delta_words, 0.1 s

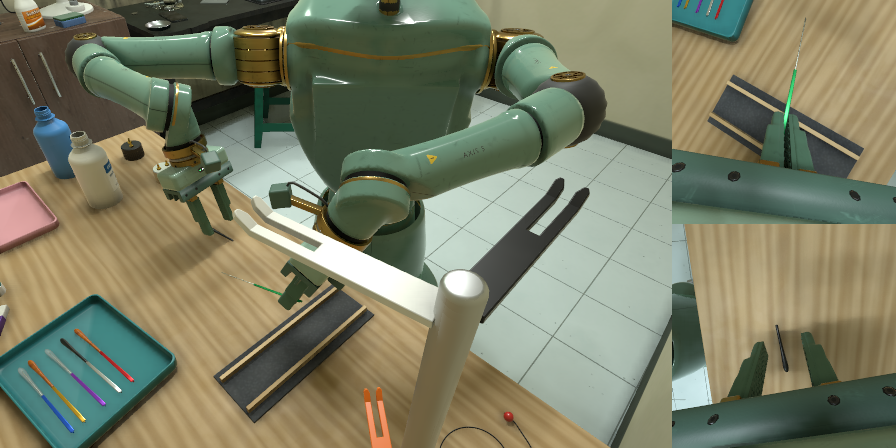R -212 491 581, 21 97 -14, -56 0 -83, 38. L -62 455 378, -50 86 -1, 42 26 87, 3. Camera 534, 0 65 76, 100 0 0

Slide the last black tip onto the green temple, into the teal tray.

R left 3 down 13 away 5 tipaway 0 close 19 L right 0 close 3
